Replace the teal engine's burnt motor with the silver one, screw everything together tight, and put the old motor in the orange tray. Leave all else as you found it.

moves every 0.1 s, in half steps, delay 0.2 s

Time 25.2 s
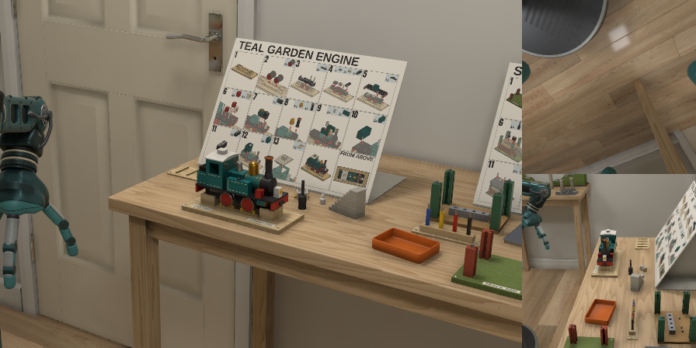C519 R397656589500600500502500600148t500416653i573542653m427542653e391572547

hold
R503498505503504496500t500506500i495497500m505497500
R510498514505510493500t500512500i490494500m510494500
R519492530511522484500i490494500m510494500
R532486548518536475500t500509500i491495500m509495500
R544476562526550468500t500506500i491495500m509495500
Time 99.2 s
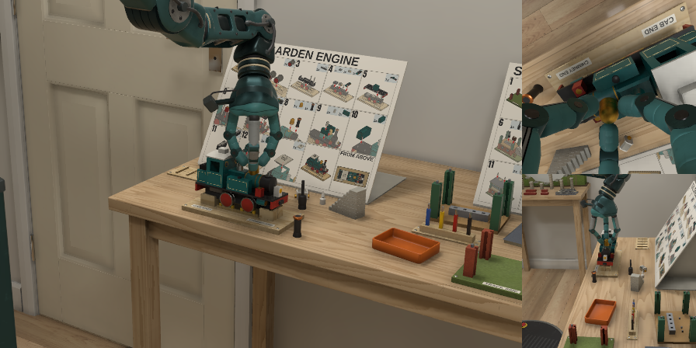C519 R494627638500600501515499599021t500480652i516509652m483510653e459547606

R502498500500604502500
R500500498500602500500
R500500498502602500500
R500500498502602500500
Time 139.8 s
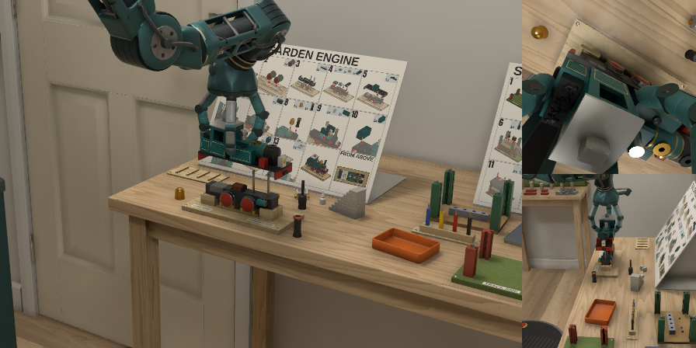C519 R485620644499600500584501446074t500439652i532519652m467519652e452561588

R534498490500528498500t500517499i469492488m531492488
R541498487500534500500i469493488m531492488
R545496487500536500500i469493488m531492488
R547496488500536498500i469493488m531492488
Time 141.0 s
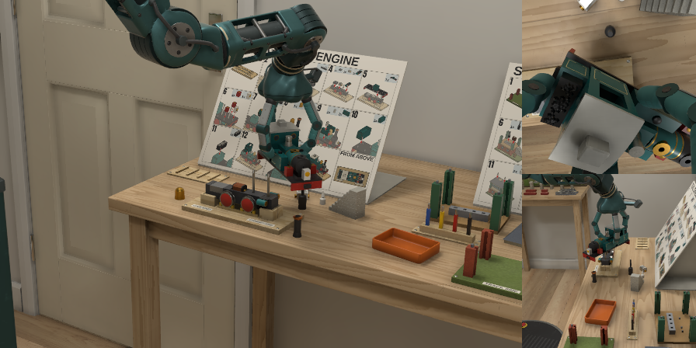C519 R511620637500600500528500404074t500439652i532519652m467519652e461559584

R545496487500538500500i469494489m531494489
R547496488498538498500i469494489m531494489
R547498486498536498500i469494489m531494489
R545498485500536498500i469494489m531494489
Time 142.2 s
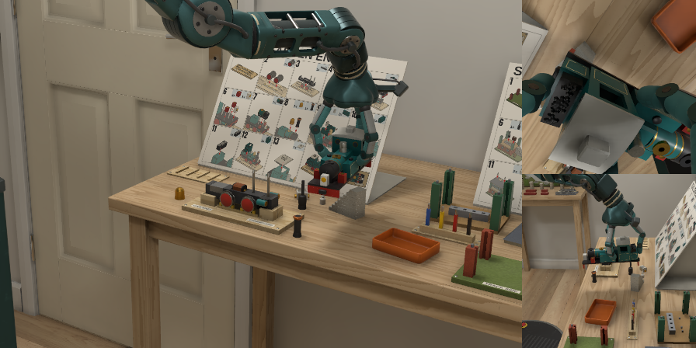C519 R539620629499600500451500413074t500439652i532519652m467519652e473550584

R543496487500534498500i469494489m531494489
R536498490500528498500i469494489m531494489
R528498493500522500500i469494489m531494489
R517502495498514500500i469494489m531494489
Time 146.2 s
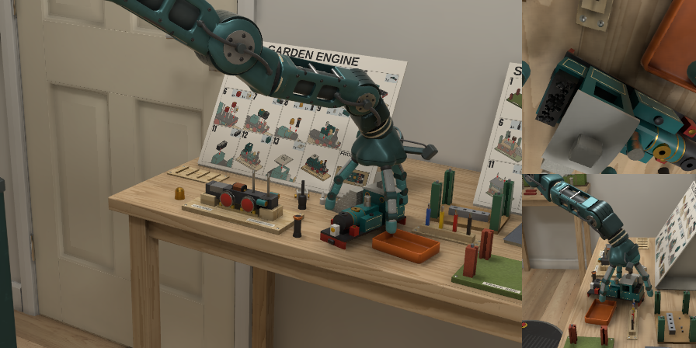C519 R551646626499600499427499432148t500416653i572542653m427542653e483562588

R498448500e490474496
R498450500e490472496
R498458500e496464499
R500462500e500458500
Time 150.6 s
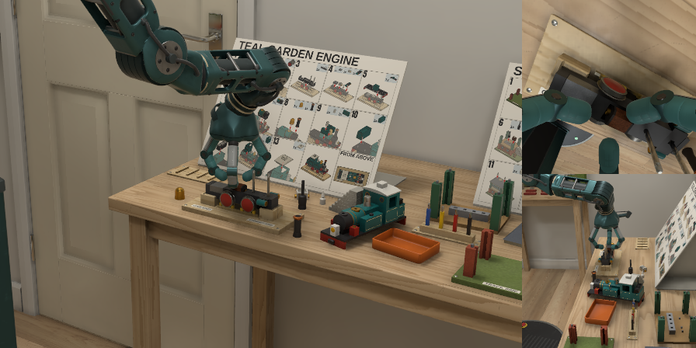C519 R485642643500600500584500446034t500474637i522513637m478513636e454567589

hold
Rt500505500i496498500m504498500
R500502500
Rt500505500i496497500m504498500
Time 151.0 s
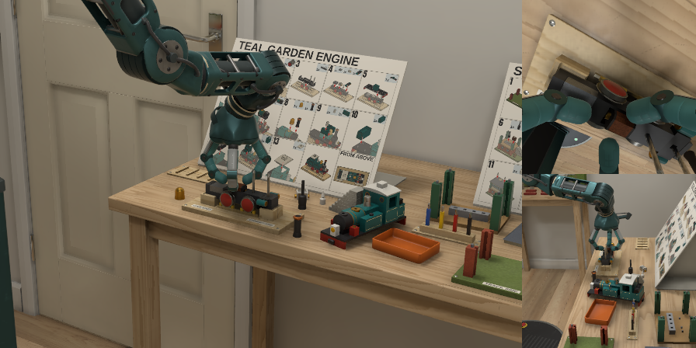C519 R485642643500600500584500446033t500475637i522512637m478513636e454567590

R500502500t500504500i495497500m504498500
Rm504498500
Rt500503500i496498500m504498500
Rt500500499i499499499m501499499
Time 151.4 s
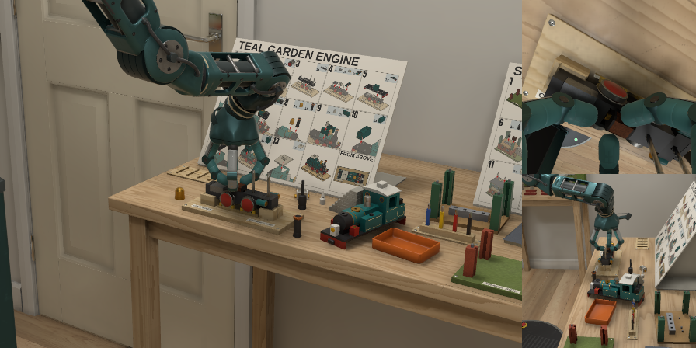C519 R485643643500600500584500446021t500481637i516509637m483510636e454567590

Rt500501498i496498497m503498497
Rt500502497i494496495m506497495
Rt500503498i493496495m507496496
Rm507496496
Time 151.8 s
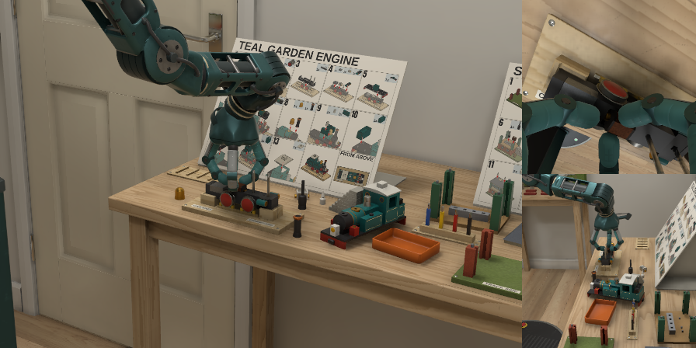C519 R485643643500600500584500446020t500483635i516509637m483510636e454567590

hold
hold
R500496500
R500488500
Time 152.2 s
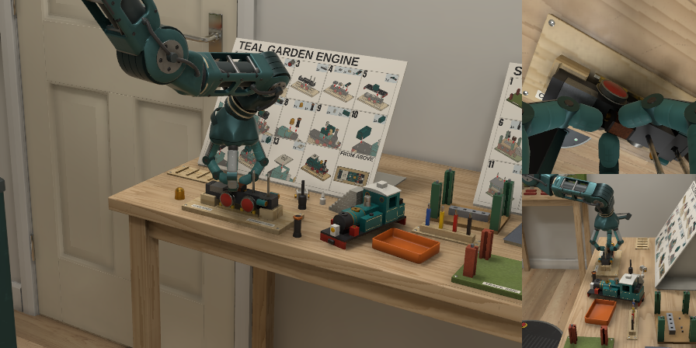C519 R485643643500600500584500446018t500485634i516509637m483510636e454567590

R500478500
R498470500
R498476500
hold
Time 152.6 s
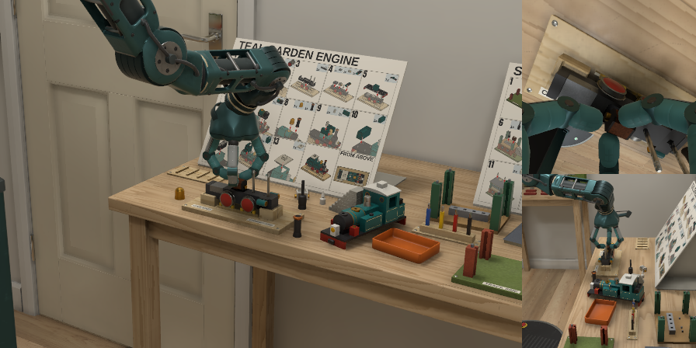C519 R485639643500600501584500446018t500485634i516509637m483510636e453568589

R500498500
hold
hold
R502490502498504500500
R503484505498510500500
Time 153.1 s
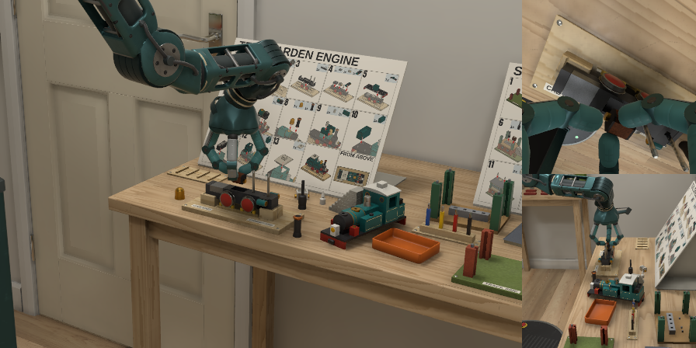C519 R485637643500600500584500446018t500485634i516509637m483510636e453568589

R508490512500522500500
R513504516500538500500
R522514524500554500500
R525518531500566500500
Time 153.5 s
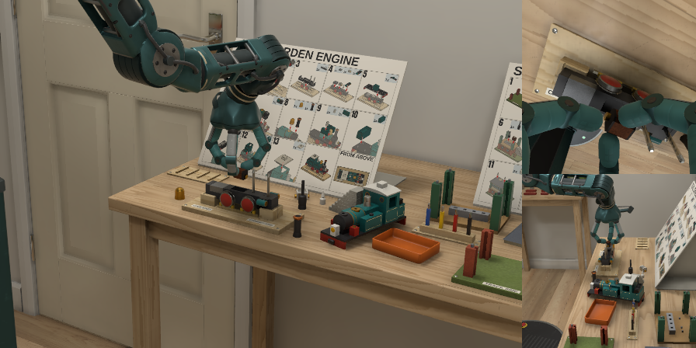C519 R487636645500600499575499434018t500485634i516509637m483510636e453568589

R527518535502574500500
R525518535502576498500
R527520535500574498500
R527520535500574498500
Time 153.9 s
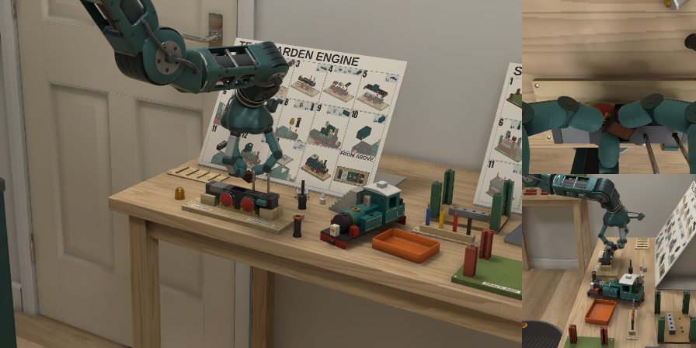C519 R492640652499600499534500406018t500485634i516509637m483510636e453567590

R527518535500576498500
R527518535500574498500
R523518530500566498500
R520514526500554498500
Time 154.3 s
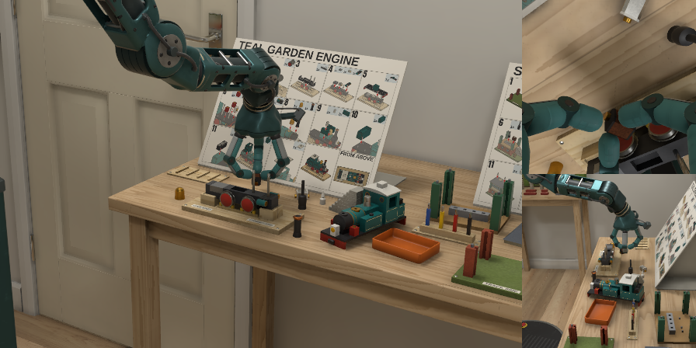C519 R498644659499600499482499402018t500485634i516509637m483510636e454564595

R513514516500536498500
R507512509500520498500
R502510502
hold
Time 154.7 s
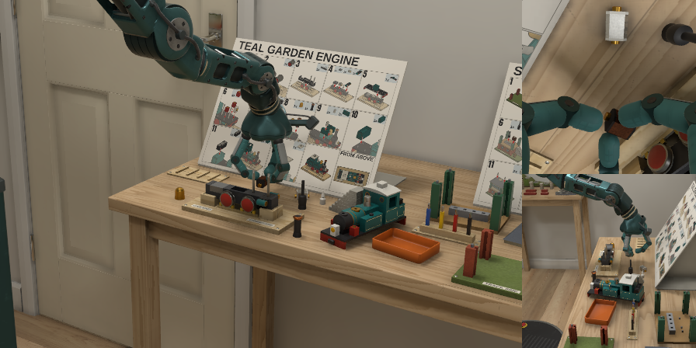C519 R500647663499600499455499411018t500485634i516509637m483510636e456560601

hold
hold
R500504500
R500516500e500512500
R500526500e498528500
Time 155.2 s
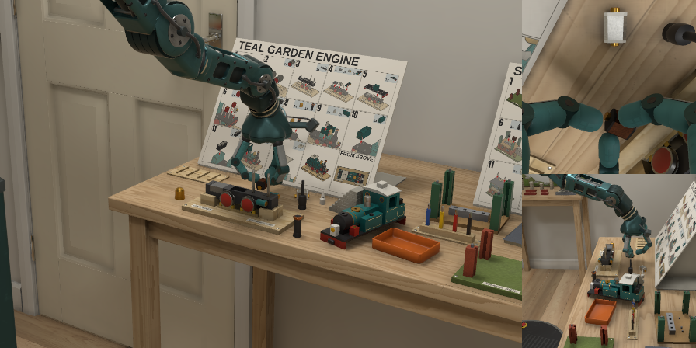C519 R501647663500600499455499411018t500485634i516509637m483510636e456559602

R500528500e498534498
R502516502e500516500
R500504500e500506500
hold
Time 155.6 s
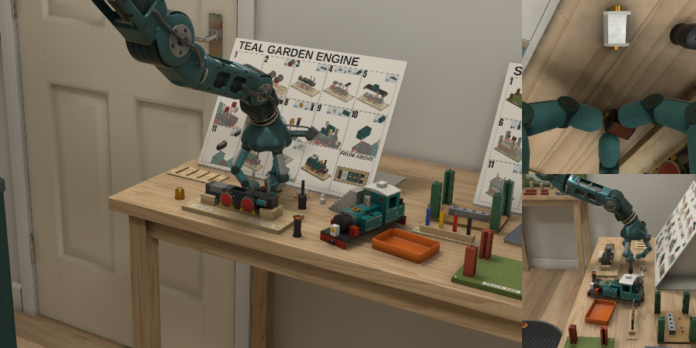C519 R501652663500600499455499411018t500485634i516509637m483510636e456564602

hold
hold
hold
R500506500
R500510500
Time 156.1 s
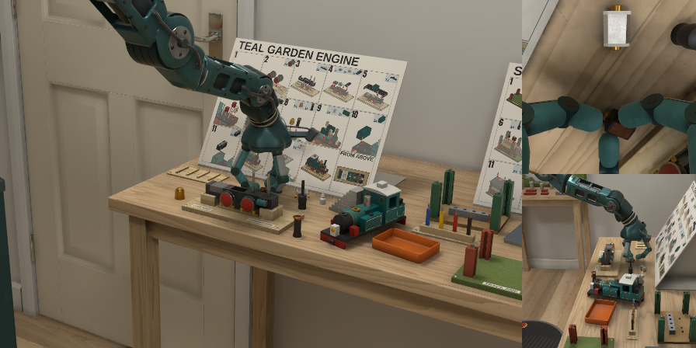C519 R501652663500600499455499411018t500485634i516509637m483510636e456564602

R500508500500502500500
hold
hold
hold
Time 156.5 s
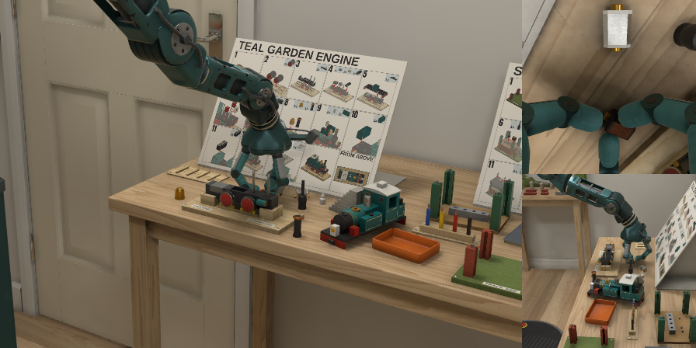C519 R501653663500600499454499411018t500485634i516509637m483510636e457562603

Rt500498501i496498497m504498497
Rt500493502i502501499m499501499
Rt500490503i506504500m495503500
Ri507504500m494504500
Rt500495501
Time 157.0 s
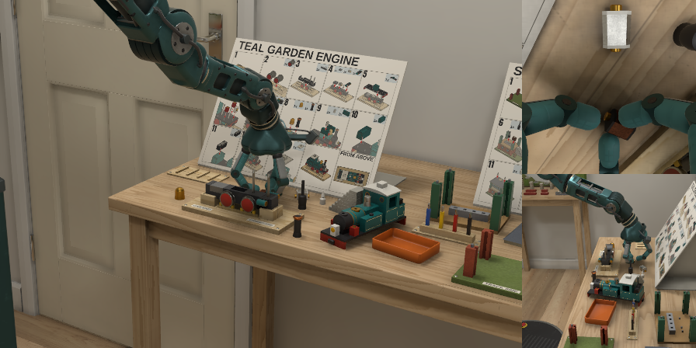C519 R501653663500600499454499411024t500479636i517510636m483510636e457563603

hold
Rm499500500
R500496500
R500484500
R500472500
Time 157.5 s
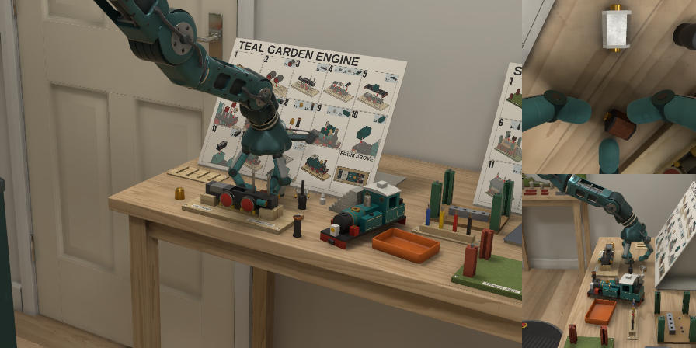C519 R501653663500600499454499411035t500474637i523513636m477513636e457563603

R500464500
R500466498500498500500
R503478496497492495500
R509492493492486488500
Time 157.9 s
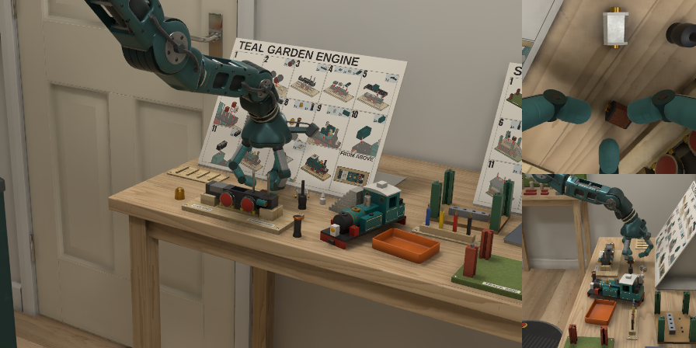C519 R501648663500600500454500411035t500474637i523513636m477513636e454567599

R518496489483472479500
R527494484475458469500
R537486484468446460500
R543480487463438457500
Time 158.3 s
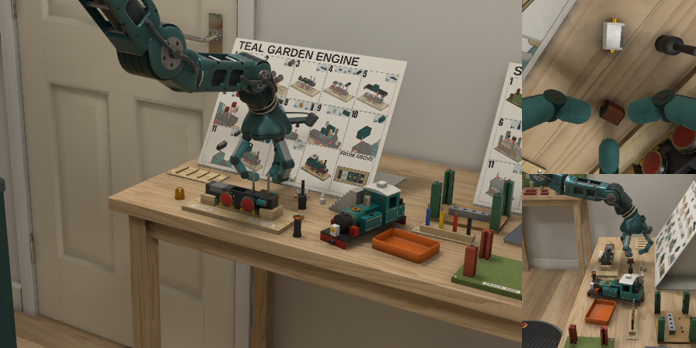C519 R504645661511599492467497406035t500474637i523513636m477513636e452567599

R546472494461434455500
R544466501461432455500
R541460511461434457500
R537456519459434456500
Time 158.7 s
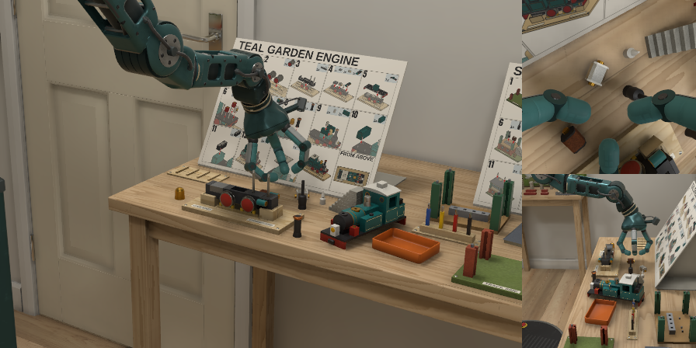C519 R513640659547586481506476403035t500474637i523513636m477513636e451567601

R534454528459432456500
R529454531458432458500
R522452540458434460500
R517454543456434462500
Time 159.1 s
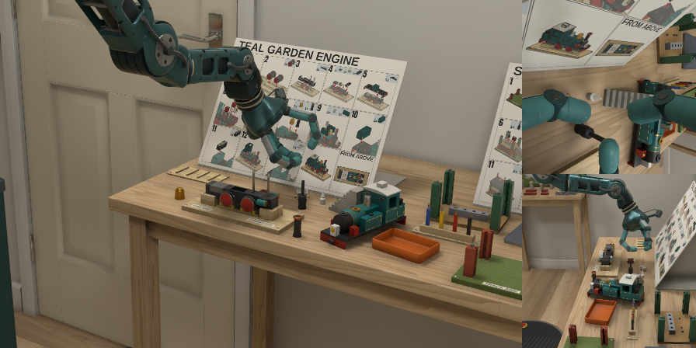C519 R522631663578562490536444426035t500474637i523513636m477513636e449567602

R510456548454434462500
R503458551454434462500
R495462554451434463500
R491466553451434465500
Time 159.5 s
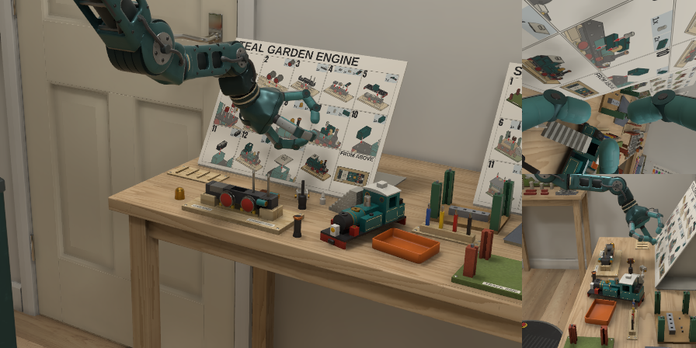C519 R525621673591539515542415468035t500474637i523513636m477513636e447567604

R485474552449434467500
R481480550449434467500
R478488545447436469500
R477494539445438468500
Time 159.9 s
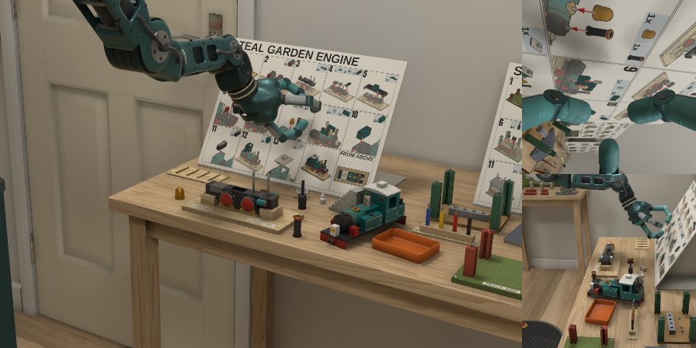C519 R523614685584527546522404516035t500474637i523513636m477513636e446566605

R477500531442438470500
R476506522440440472500
R479512515440440474500
R481516505437442475500
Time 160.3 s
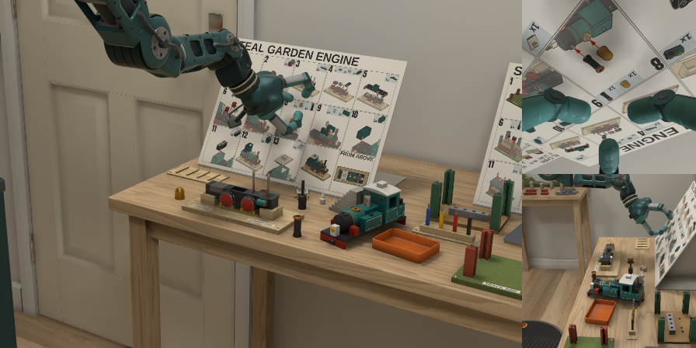C519 R517614693565534568486418555035t500474637i523513636m477513636e447565606

R487520494435444477500
R491522484435444479500
R497522471432446482500
R503520460430448482500
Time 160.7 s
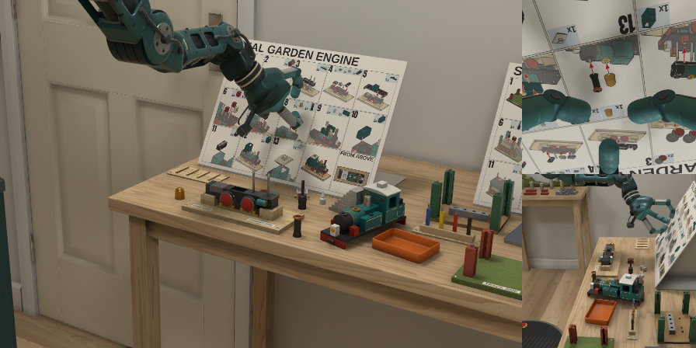C519 R513618693544556570447453570035t500474637i523513636m477513636e448563608

R509516449428450484500
R514514440427450486500
R522504433425452487500
R527500425425456489500
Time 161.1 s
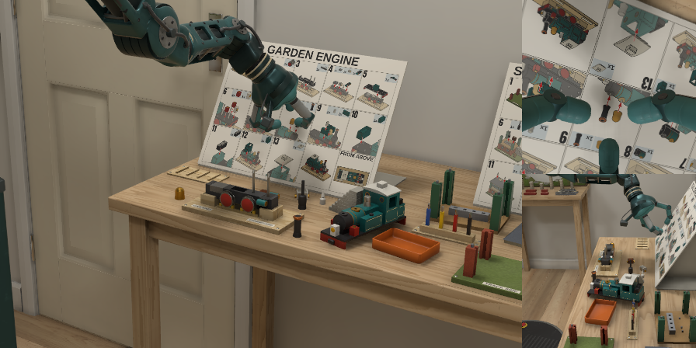C519 R514622684530582549419494558035t500474637i523513636m477513636e451561610

R529492426430460492500
R528488432438466496500
R521488449454476496500
R514492468472486497500
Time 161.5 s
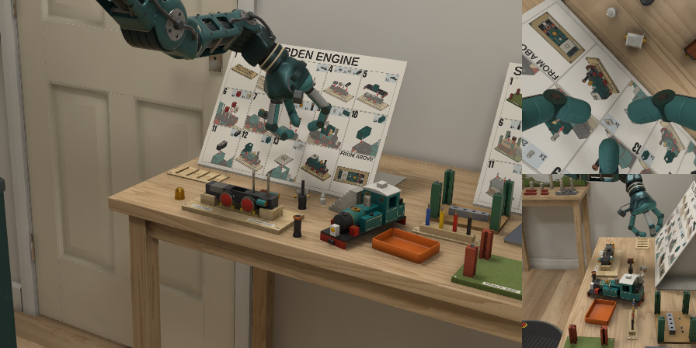C519 R519622668526596512406522526035t500474637i523513636m477513636e454558611

R507496485486494498500
hold
R500500500500500500500
hold
